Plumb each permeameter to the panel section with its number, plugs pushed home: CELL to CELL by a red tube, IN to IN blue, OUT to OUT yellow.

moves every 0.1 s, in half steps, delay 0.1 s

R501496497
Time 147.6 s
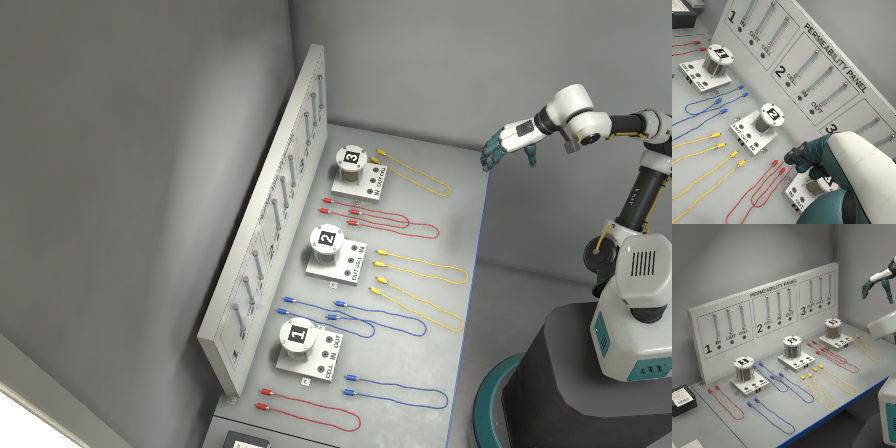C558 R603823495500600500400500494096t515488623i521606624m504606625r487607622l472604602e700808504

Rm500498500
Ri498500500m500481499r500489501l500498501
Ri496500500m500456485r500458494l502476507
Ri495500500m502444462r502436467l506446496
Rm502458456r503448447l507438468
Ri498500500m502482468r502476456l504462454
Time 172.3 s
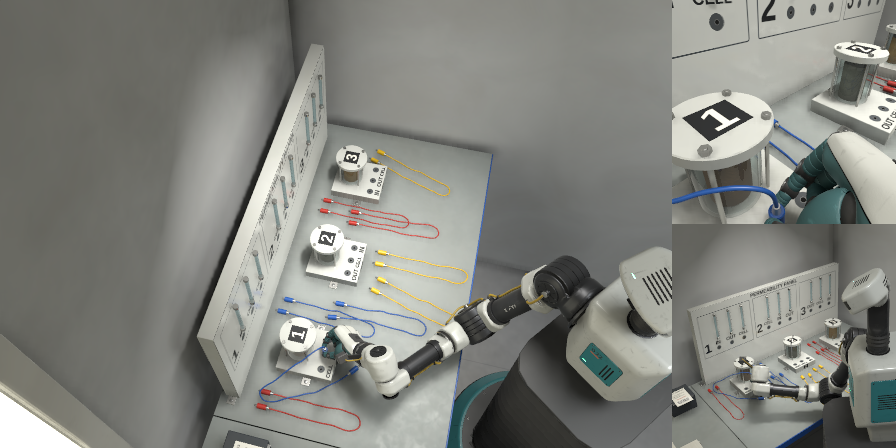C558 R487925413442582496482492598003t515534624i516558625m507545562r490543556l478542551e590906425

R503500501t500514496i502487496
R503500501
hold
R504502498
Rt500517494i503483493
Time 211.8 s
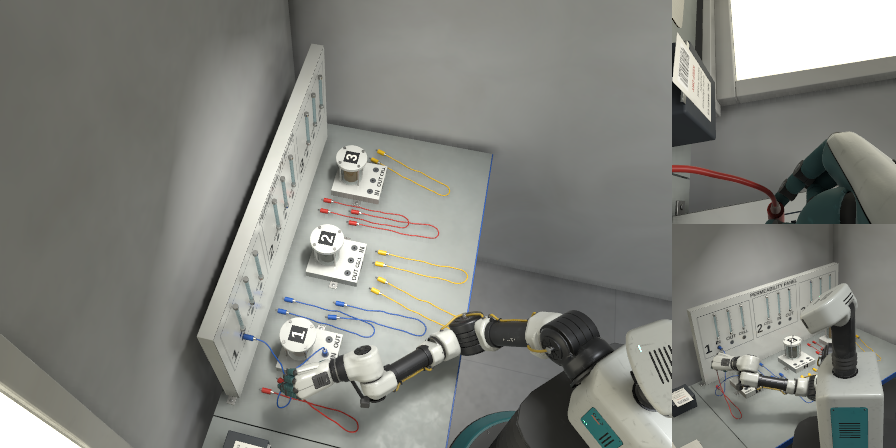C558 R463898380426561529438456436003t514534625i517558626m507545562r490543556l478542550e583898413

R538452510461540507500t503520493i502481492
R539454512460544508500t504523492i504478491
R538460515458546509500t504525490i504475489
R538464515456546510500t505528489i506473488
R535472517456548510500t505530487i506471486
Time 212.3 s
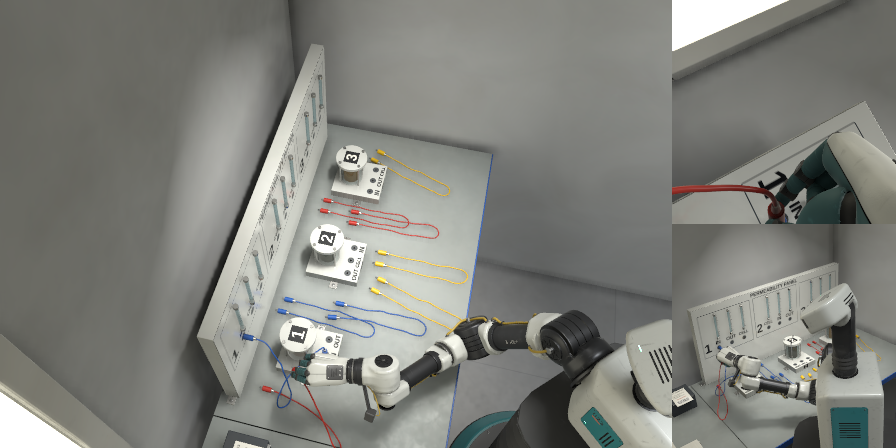C558 R472888384433567533426437478002t514534625i517558626m507545562r490543556l478542550e587900411

R532476516456548510500
R530486517456548510500
R528492517456546510500
R525502519456546510500
R523506520458546509500
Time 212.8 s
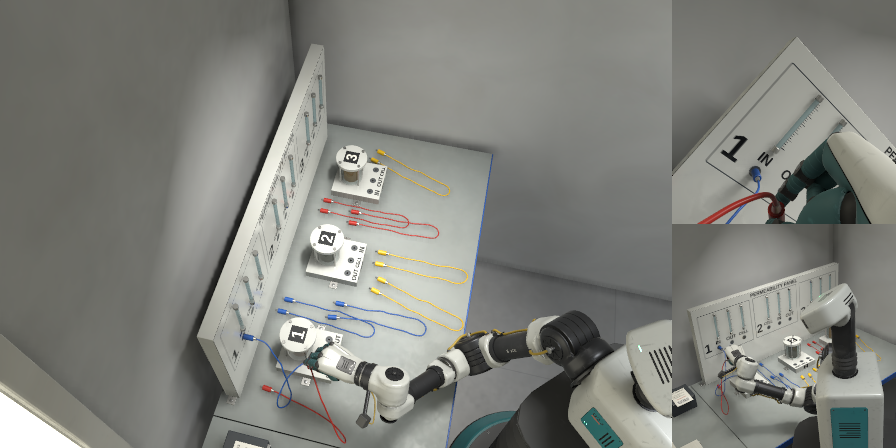C558 R480885388440573532433432531002t514534624i516558626m507545562r490543556l478542550e587904402

R520514519457548507500
R518520520455548508500
R515528522456548510500
R514536524456546510500t505527489i505473488
R511542523458546509500t505524491i505476490
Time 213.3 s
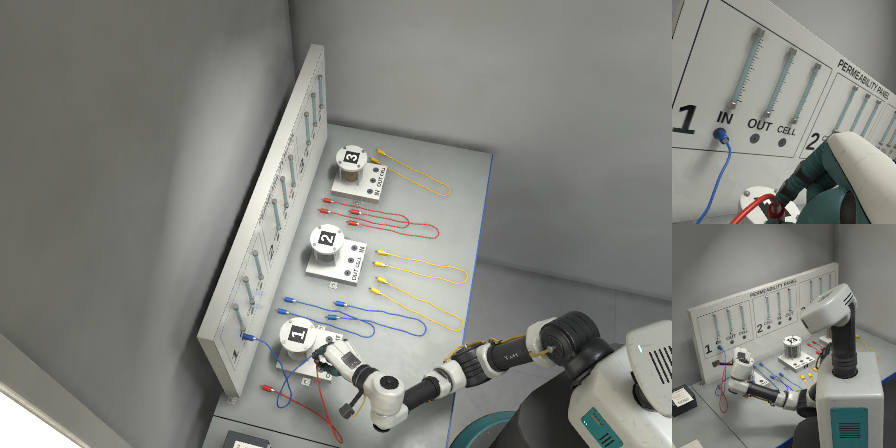C558 R484891393445579526459447575002t514534624i516558626m507545562r490543556l478542550e584904394

R509546524455546508500t504521493i503479492
R508556525455548508500t504523491i504477490
R506564526458546509500t504521492i504478491
R503572525460544508500t504524491i504476490
R500576522464538508500t505526490i503474488
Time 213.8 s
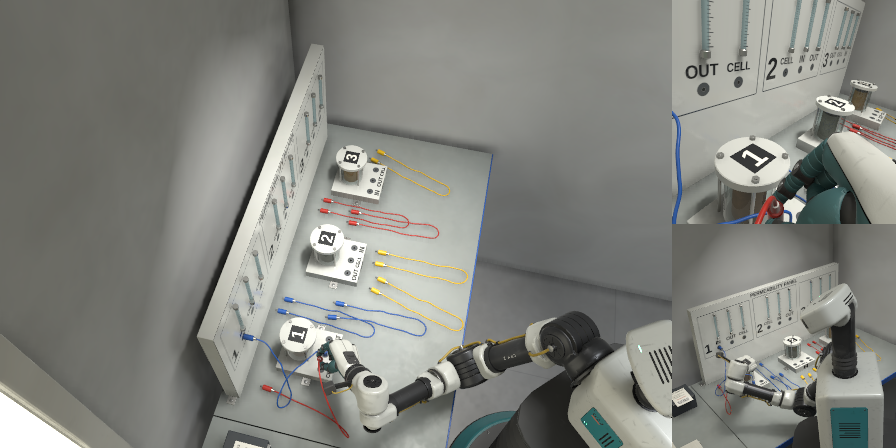C558 R485905399447583517496477597002t514535624i520558627m507545562r490543556l478542550e581903393

R499576516474528506500t506528488i501471485
R500568509484516503500t508529487i503470484
R502550504492508502500t508527489i505474488
R503530501t507519494i503482493
Rt506515495i502486495
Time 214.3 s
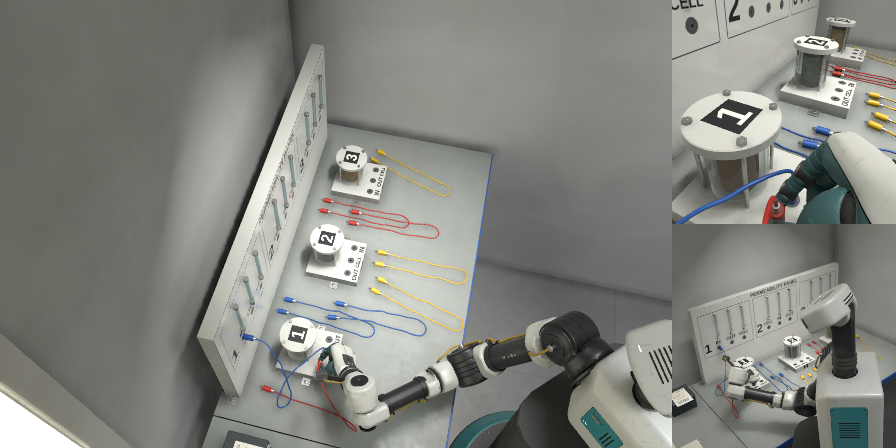C558 R485922402446584512514494599002t514534625i516557626m507545562r490543556l478542550e581903393

R502502499
hold
Rt501516495
hold
hold
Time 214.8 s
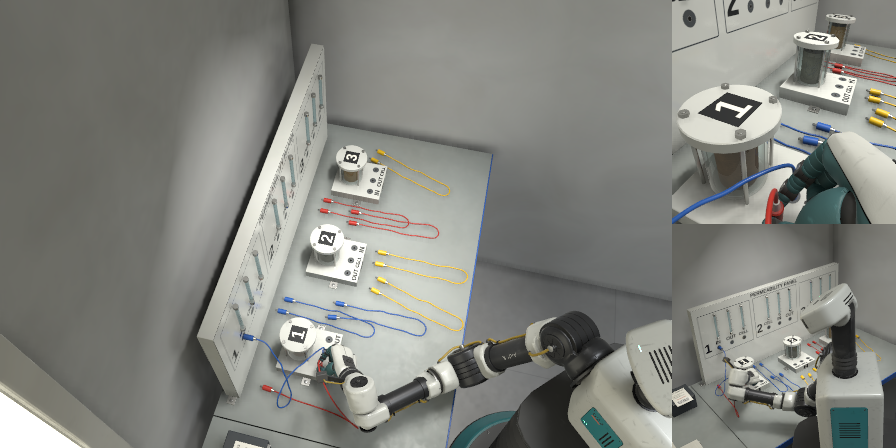C558 R485923402446584512514494599003t517534625i516558626m507545562r490543556l478542550e582903393

hold
hold
hold
R504502498505500502500i503484494
R504510498508500503500t501517494
R505514497508500503500
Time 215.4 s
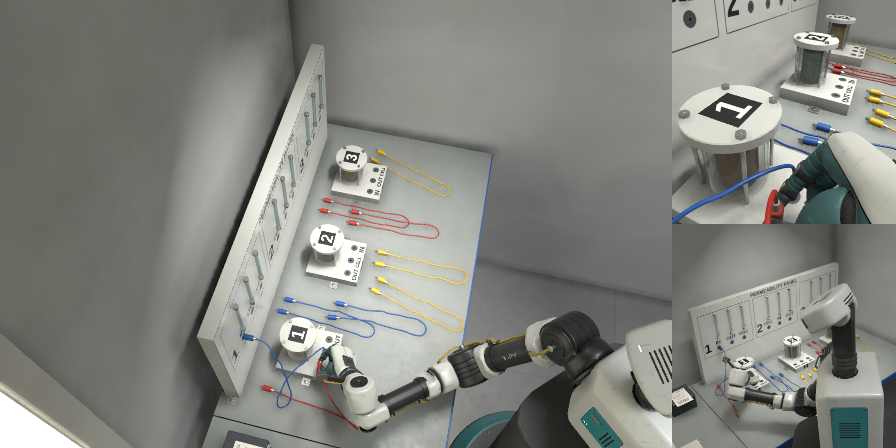C558 R484923402446583513514493599003t516534625i516558626m507545562r490543556l478542550e582903393

R504510498
hold
R502502499
R502500499
R502502499
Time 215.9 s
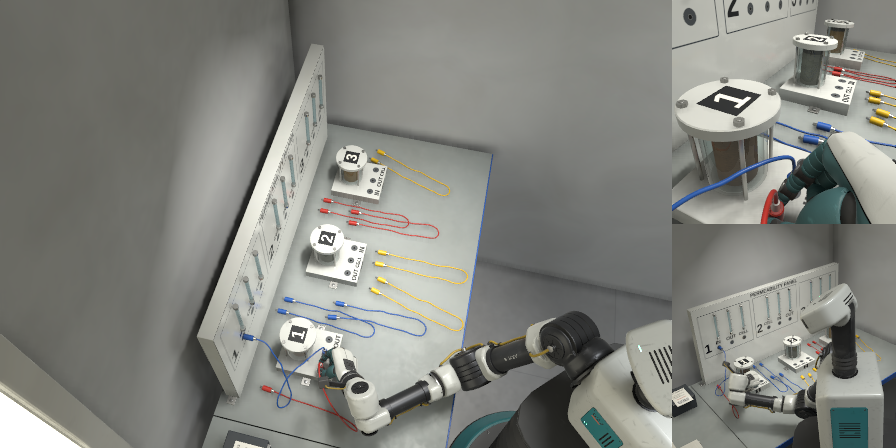C558 R485926402445582516514490599002t516534625i516558626m507545562r490543556l478542550e583904392

hold
R504500498
R504502500t500516495i502483494
hold
R502504499t500519493i503480492
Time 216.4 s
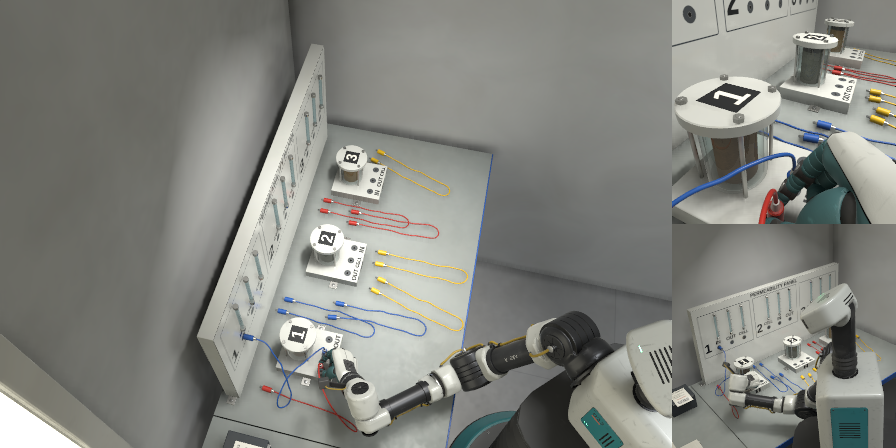C558 R485927402445582516514490599002t516534625i516558626m507545562r490543556l478542550e583904391

R502504499t501523491i504477490
R502506499t501526490i505474489
R502508499t502528488i506472486
R502512499t502531486i504469484
R504516498t503532485i506468483
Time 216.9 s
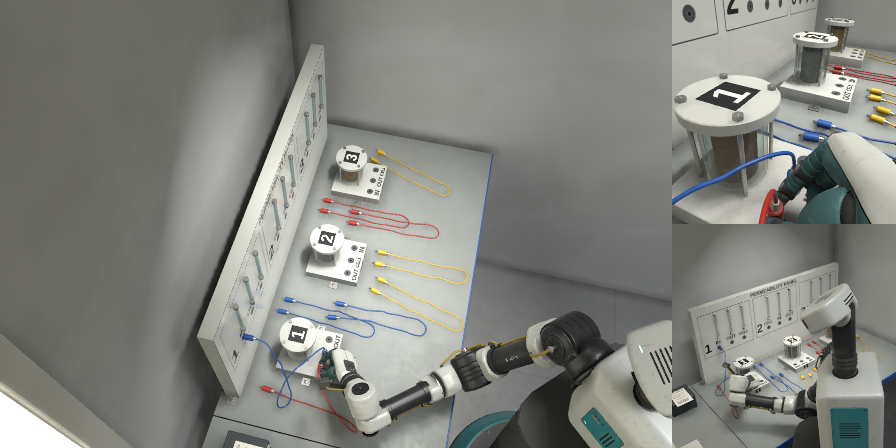C558 R485927402445582516514490599002t516534624i516558626m507545562r490543556l478542550e584904391

R504520498
R504524500
R502526499
R504530498
hold
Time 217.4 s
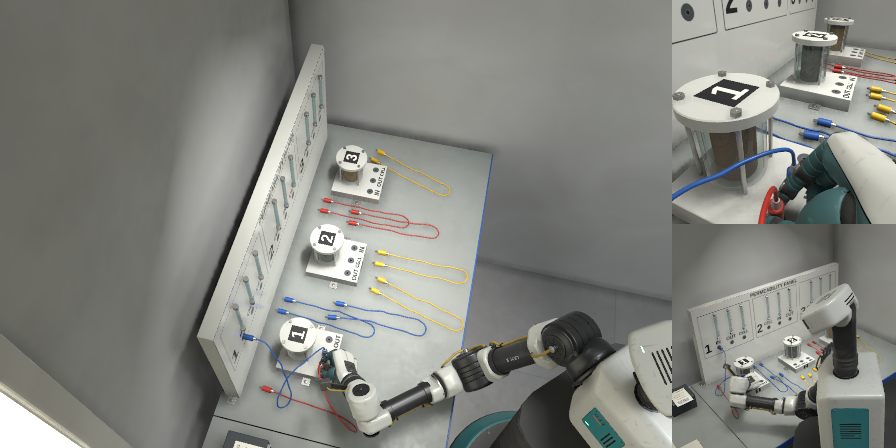C558 R485928401444581516514490598001t517535624i516558626m507545562r490543556l478542550e584904391

hold
hold
hold
hold
Rt501528488i506467484
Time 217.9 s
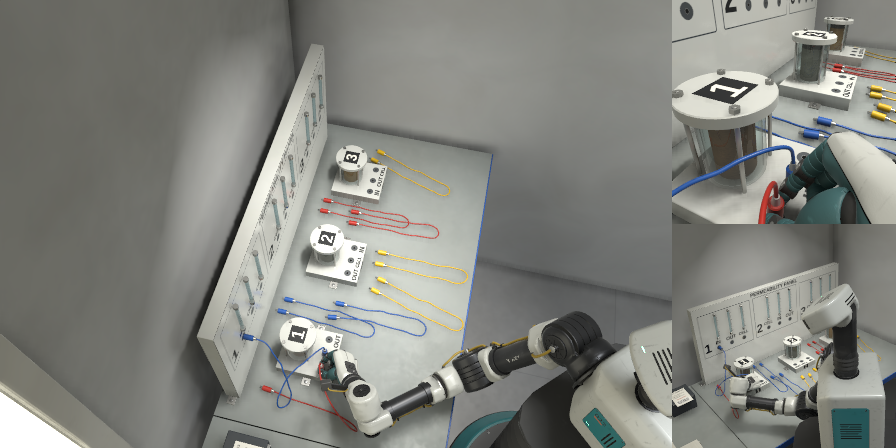C558 R485929401443581516514490598000t518537624i516559626m507545562r490543556l478542550e584904391

R500518500t500514495i502483494
R500510500t499500500i500501500
R497498499497500493500t499497500i500502500
R497484499495502489500t498496500i500504500
R497468499492502484500t498489500i500510499m500499503r500499502l500499502
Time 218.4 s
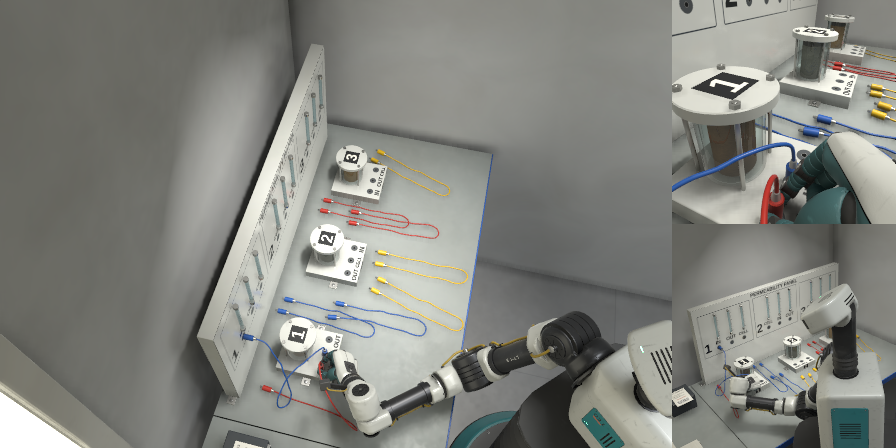C558 R485930402446582516514490599003t520535624i516561627m507545562r490543556l478542550e584904391

R500464500490502478500t497488500m500499504r500499503l500499503
R498464501488502475500t497493500i499505499m500499508r500498507l501498506
R497468504488502475500m500499507r500500505l501499503
R498478501m500500506r500499503
R500488500497500493500i500499500m500500502r500500502l500500502
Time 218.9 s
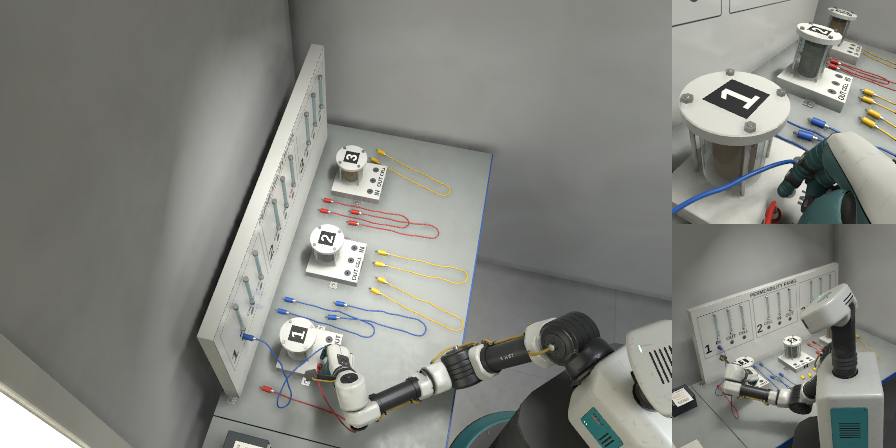C558 R485924402461591509514496599018t516524624i515570625m507543570r490541562l479540555e576899391

Rm500500502
Rm500500502r500500502
Rr500500502l500500502
Ri500497499r500499502l501499502
R499496498t500505499i501493498m500500499r499500500l501499500
Rt500509500i501489500m500500501r500500501l500499501
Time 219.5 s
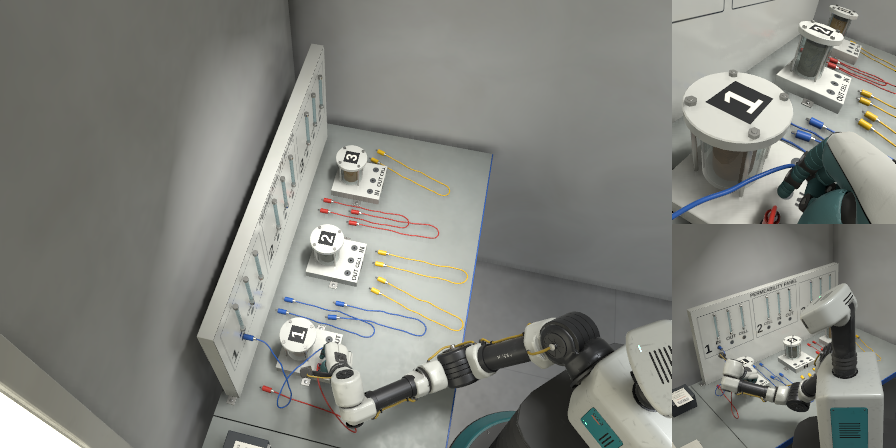C558 R484923402464593508514497599017t516524624i515569625m507543574r490540565l479540558e574898391

Rt499510501r500500501l500500501
Rt499508501i500493501
Rt500502500
R502498499t500501500i500499500
Rt501505498i501494498m500500498r500500499l500500499
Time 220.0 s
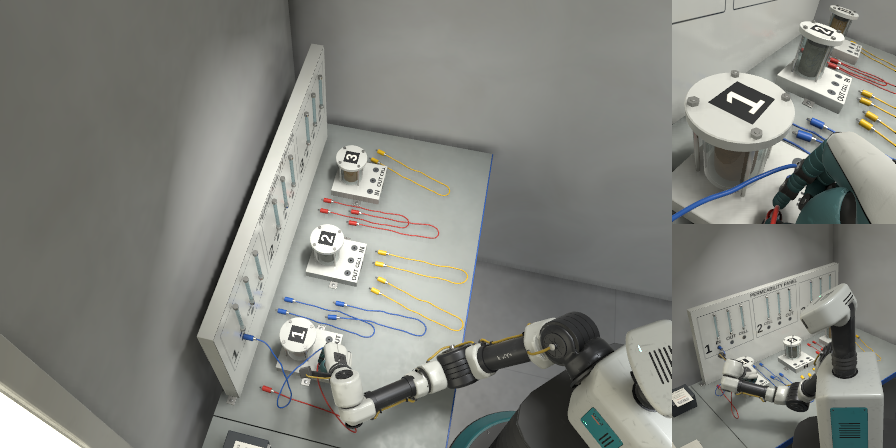C558 R484923401464593508514497599000t515535624i516557626m507543574r490540566l479539560e574898391

R504498498t500503500i500499500m499500500r499500500l501500500
R507502501t500503499i500497499m500500499r500500499
R508506503t500506498i501493498m500500497r500500497l500500498
R506508504t500507497i501492497l500500497
R504510500m500500497r500500497l501500497
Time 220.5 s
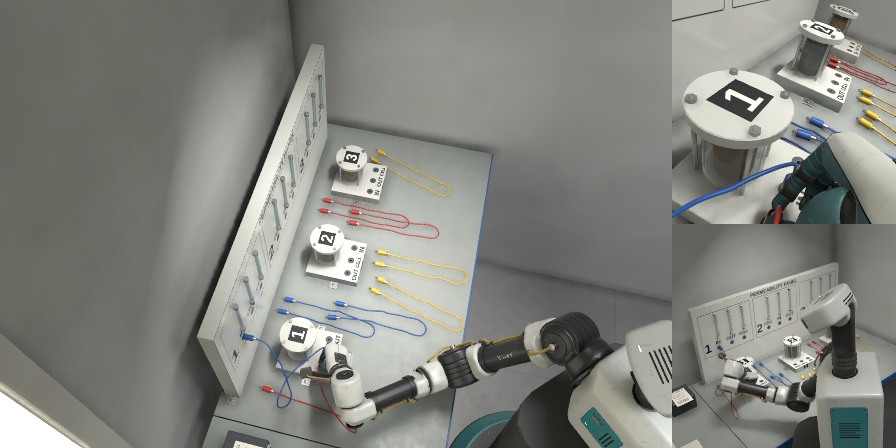C558 R484923402464593508514497599000t515536624i516555625m506543573r490540565l479539559e575898391

R504512498t500507498i501493498m500500497r500500497l501501497
R504516498m500500497r500500497
R504520498m500500497l500500498
R504524498m500500497r500500497l500500498
R504526498
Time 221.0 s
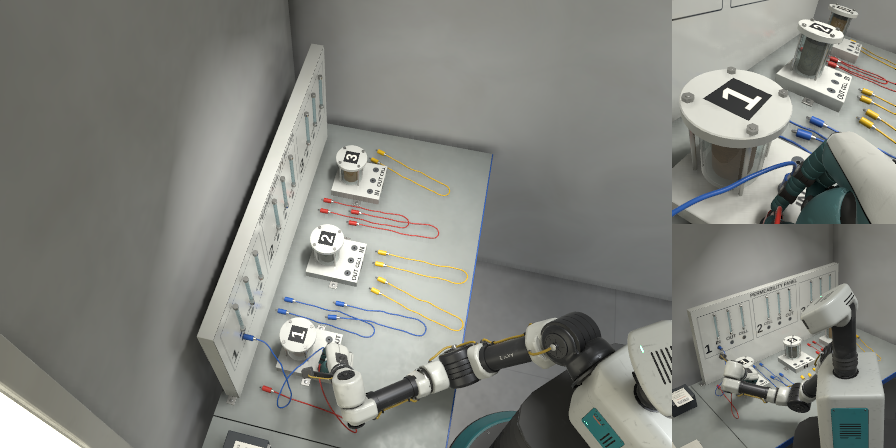C558 R485924402462592508514497599000t516535624i517553625m507543568r490540560l479540555e575899391

R504530498m500500497r500501497l500501498
R503532496
R503534496
Rm500501498r500501499l500501499
hold
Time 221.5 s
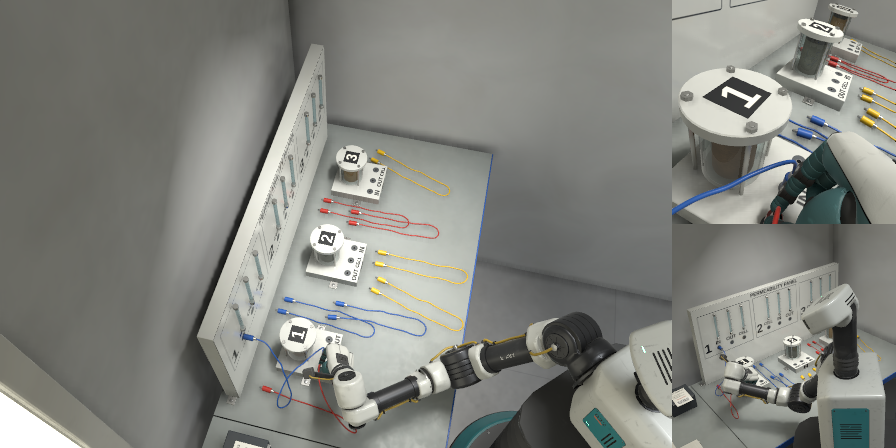C558 R485924402461592508514497599000t516535624i517552624m507544564r490541557l479541552e575899391

hold
Rr499501499
hold
hold
R505522496t499504499i500499499m500500502r500500502l500500501
R505520496t499496500i499508500m500500504r500499506l501497503
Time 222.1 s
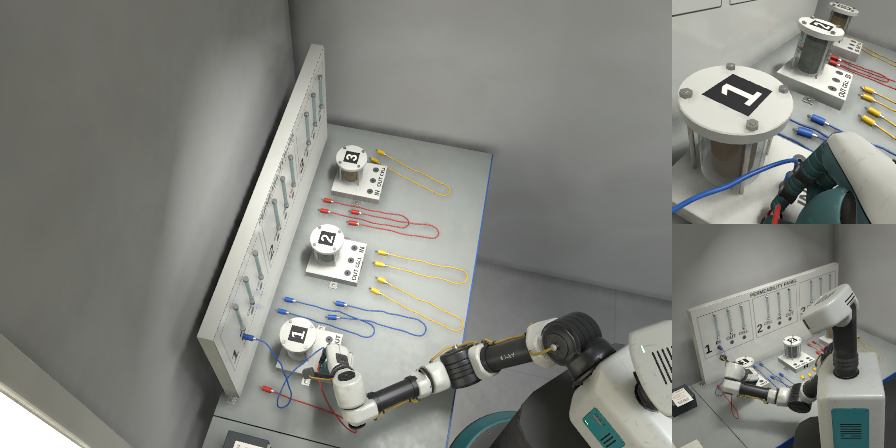C558 R485925402462592508514497599000t516535624i517553625m507545563r490542556l478541551e575899391

R505514496t499491501i499514501m500499510l501498507
R505506496t498489501i498515501
R503488496t498491501i498511501r500498504l500500504
R505466497t499497500i499504500m499500502
R510452497i500499500m500500501r500499503l500500502
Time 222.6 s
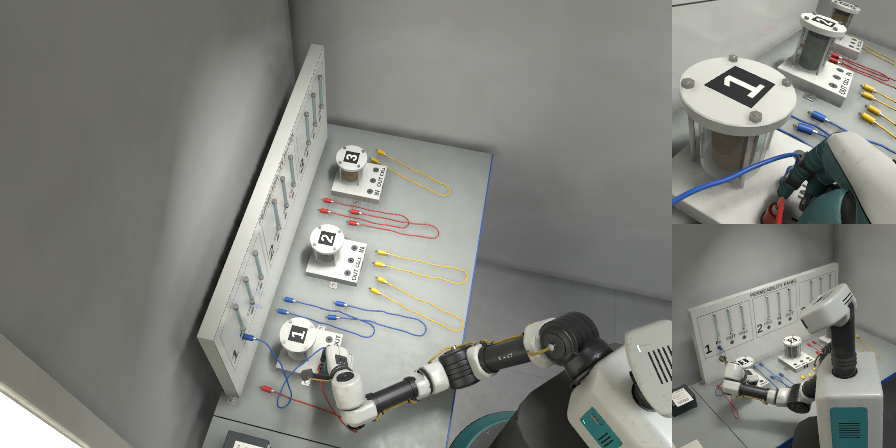C558 R485926401464593508514497599017t515525625i515569625m507544573r490540564l479539558e576899391

R514442498i500498500m500500501
R514444498m500500501r500501501
R512456497
R508476498
R504488498
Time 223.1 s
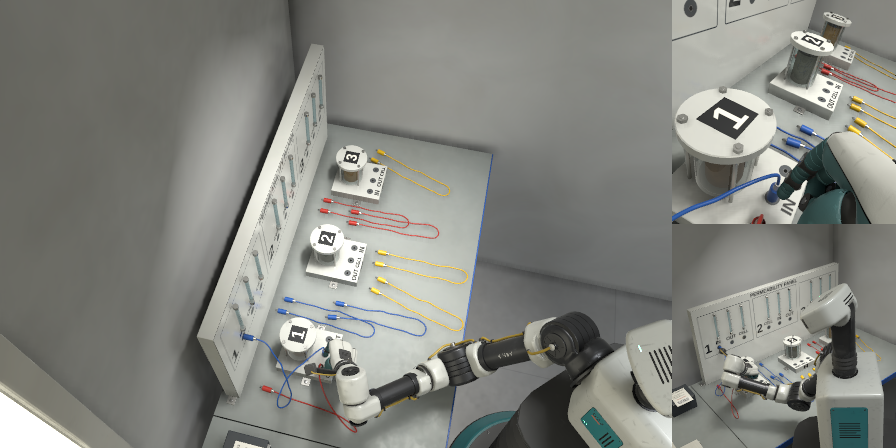C558 R487915401464593508514497599015t515525624i515568625m506543574r490540566l478539560e574898392

hold
hold
R504482498504494500500t501504499i501496499
R504462498512486497500t501511497i501489497m500500498r500500498l501500498
R504436498522474494500t501505499i501495499m500500499r500501500l501500499
R501418497530464492500t501511497i501490497m500500498r500500498l500500498
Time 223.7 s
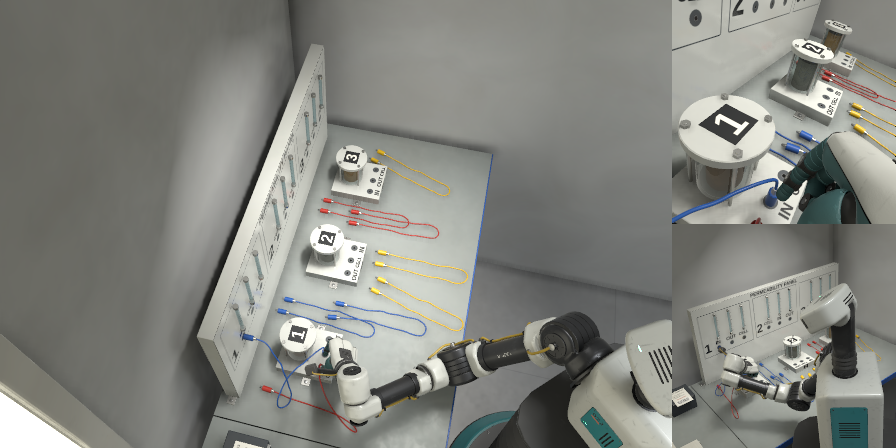C558 R487912401464593509510494599009t515529624i516564624m506543574r490540565l479539560e574898392

R500410496534454492500t499495502i499506502m500500501r500500501l500500501
R497414495538452491500
R495428494538450491500t499492502m500500502
R491438491540450490500r500500501
R486454489538450491500
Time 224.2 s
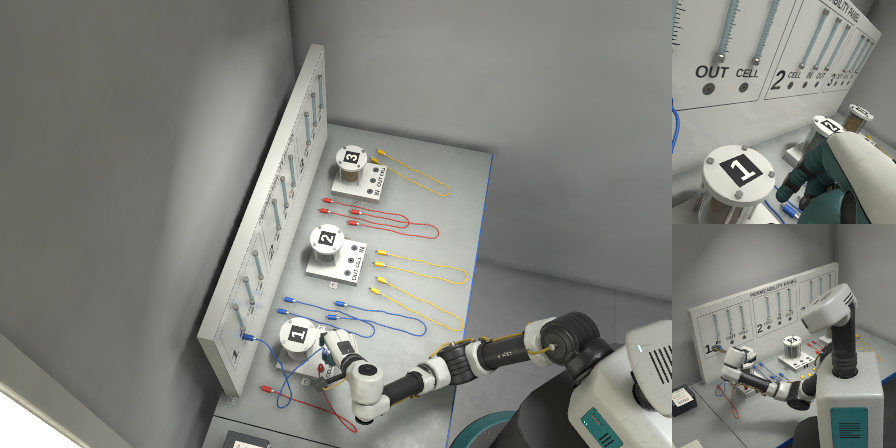C558 R487893400465591522475468591011t515529624i515565625m506543574r490540566l479539560e574898393

R481466489539452493500
R475480485539450493500
R469486482538450491500
R462494481538450491500
R456496479538450491500
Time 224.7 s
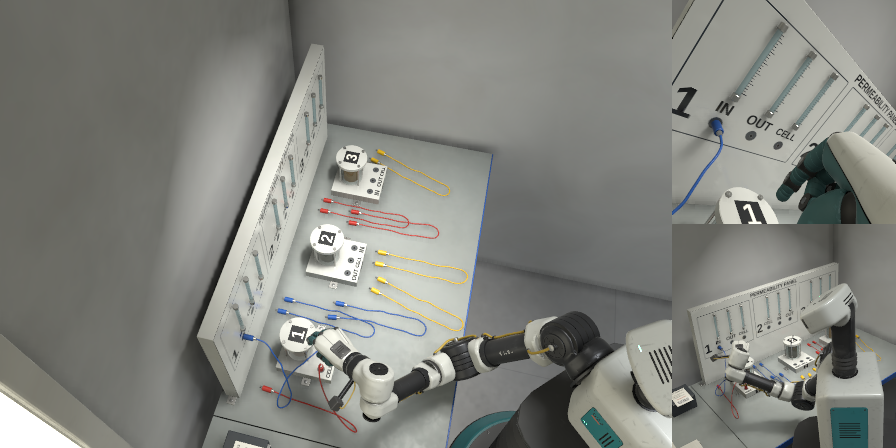C558 R481886398461585535439448560012t515527624i515566625m506543575r490540566l479539560e577899397

R454498478538450491500
R453498476538452491500
R451498477538450491500
R451500477538450491500
R455498480536450492500
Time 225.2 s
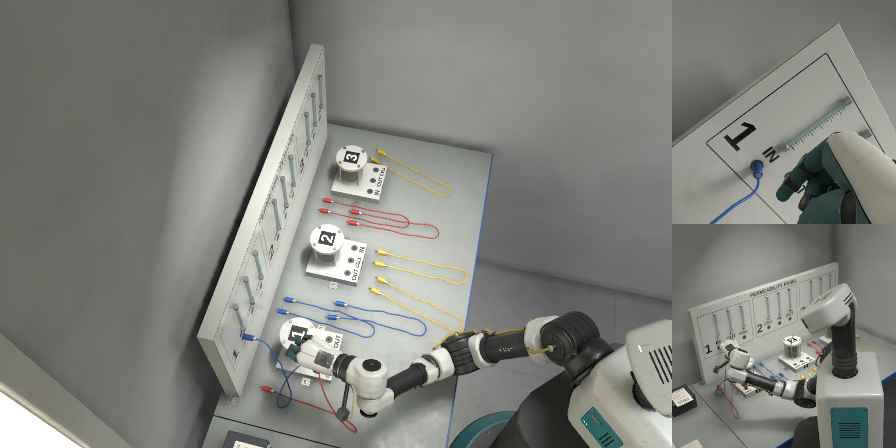C558 R469886393452576543419442512012t515527624i515566625m506543575r490540566l479539560e577898400

R457500481536450492500
R463504482538450491500
R469512486538450491500
R475524490538450491500
R480536492536452492500
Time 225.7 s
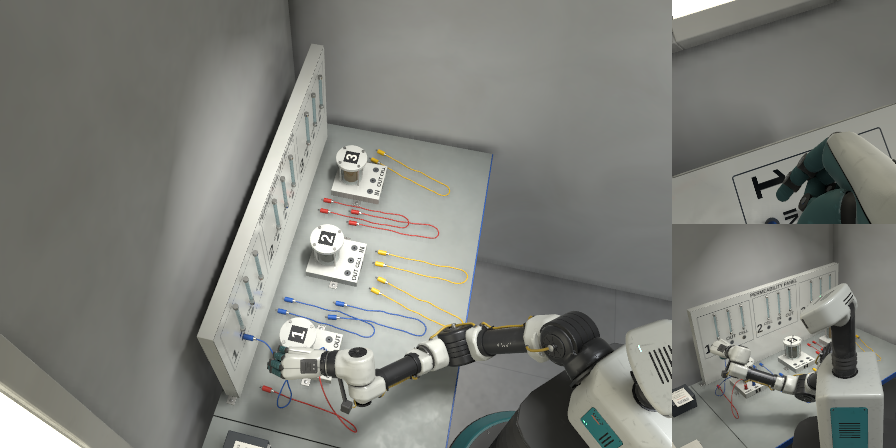C558 R458887389440567543420453461012t515527624i515566625m506543575r490540566l479539560e575895405

R487550495535454490500
R491560495533456491500
R496568497531458492500
R499576498530460492500
R503578501528464493500
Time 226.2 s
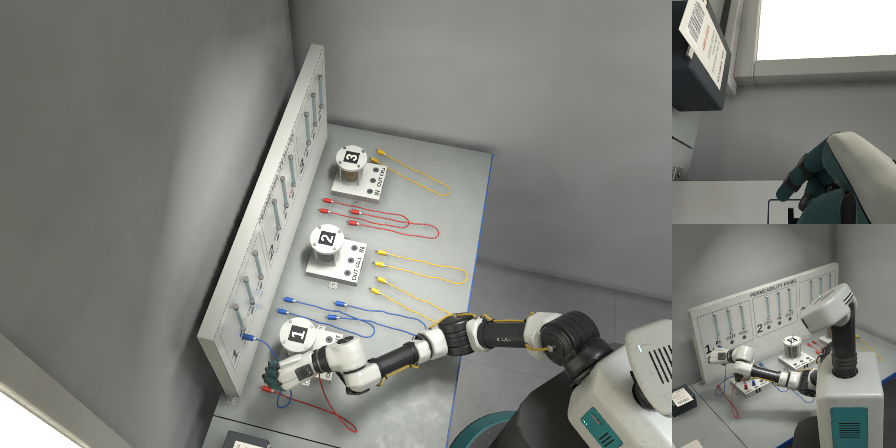C558 R454900387429560537440475424012t515527624i515566625m506543575r490540566l479539560e576893411

R503578501526466494500
R503580501522470494500
R503572501520474495500
R503556501515480495500
R504536500510486497500
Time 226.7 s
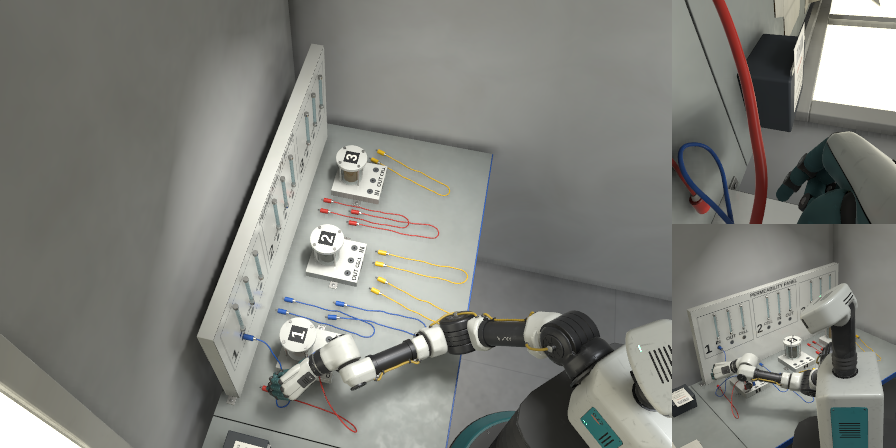C558 R453919387424558529461495408012t515527624i515566625m506543575r490540566l479539560e576894412

R504516498
R504504498
hold
hold
R498504501502498499500
R493512503
